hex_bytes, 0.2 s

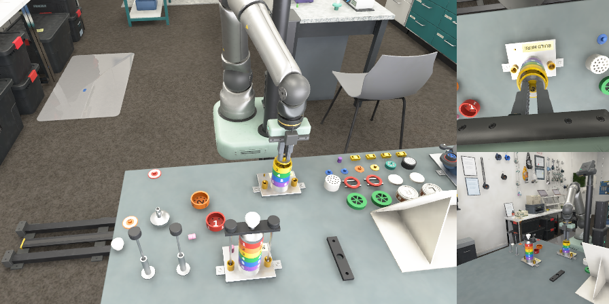R 162 645 708, 0 100 0, 100 0 9, 11. Camera 789, 0 66 75, 100 0 0

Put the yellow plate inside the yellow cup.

8017F9898800800800EDC
